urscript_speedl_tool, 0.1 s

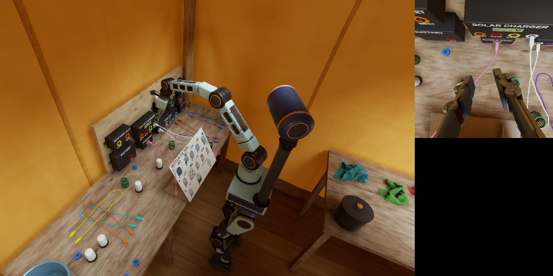R -246 927 1193, -29 96 4, 12 -1 99, 35. Base. Camera 1271, 6 67 74, 100 -9 0

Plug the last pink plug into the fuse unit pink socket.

speedl(in_tool([-0.054, -0.172, -0.185, 0.10, -0.41, -0.46]), a=5)
rq_move(190)
set_base([0.000, 0.000, 0.00])
